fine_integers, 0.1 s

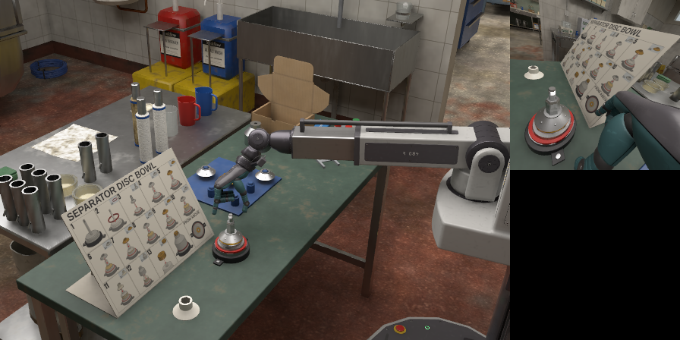R 722 265 87, -21 32 -93, 83 56 0, 49, tips 15 1 122, 15 93 121, 7 36 86, -9 31 78, -18 33 70. Base. Camera 96 1568 1077, 33 -80 -51, -92 -39 1
72170,26478,8679,-13144,-24585,-2623,4892,1475,69,12221,1492,9345,12134,674,3577,8608,-905,3140,7820,-1828,3252,6963,0,0,0

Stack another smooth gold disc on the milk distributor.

74522,21954,8461,-13365,-24498,-2662,4906,1482,80,12223,1493,9363,12156,674,3537,8546,-910,3110,7693,-1807,3274,7024,-1,2,-1
